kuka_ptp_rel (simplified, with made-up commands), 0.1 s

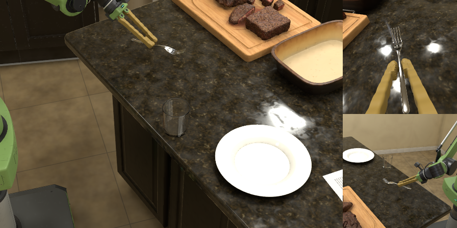R joints -23 7 133 -49 69 -107, 655 60 73, 60 -51 -62, -65 -76 0, 7. Torso joints 146. Camera 227 -1423 1223, 23 68 -69, 95 -31 2

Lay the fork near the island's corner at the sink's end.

PTP_REL {A1 1.14, A2 -2.54, A3 0.15, A4 3.67, A5 -5.50, A6 -6.55}
GRIP(0.0)
